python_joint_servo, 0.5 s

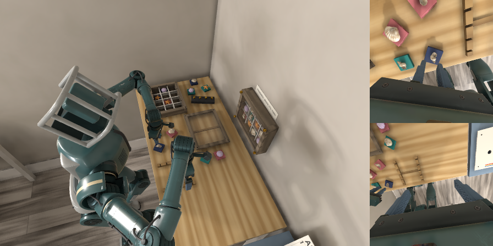R joints 131 53 -102 116 -59 98 -118, 358 -214 321, 0 0 -100, 0 -100 0, 110. L joints 74 47 -86 134 -104 92 55, 306 145 83, 1 0 -100, -52 -86 0, 28. Torso joints 352. Base. Camera 242 -619 1180, 17 60 -78, 96 -28 0
right.servo_j([2.284, 0.932, -1.784, 2.021, -1.036, 1.719, -2.058])
right.gripper.move(0.110)
left.servo_j([1.290, 0.825, -1.503, 2.344, -1.811, 1.603, 0.964])
left.gripper.move(0.028)
torso.move(0.352)
base.move(0.000, 0.000, 0.000)

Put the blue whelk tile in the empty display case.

right.servo_j([2.283, 0.933, -1.784, 2.022, -1.036, 1.719, -2.058])
left.servo_j([1.282, 0.810, -1.503, 2.341, -1.818, 1.601, 0.997])
